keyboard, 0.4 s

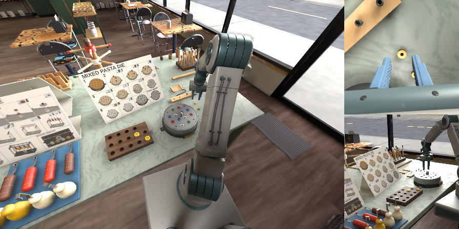R 162 574 620, -1 100 0, 99 1 -12, 34. Camera 627, 0 77 64, 100 0 0

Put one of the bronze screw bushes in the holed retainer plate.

> f32 s2
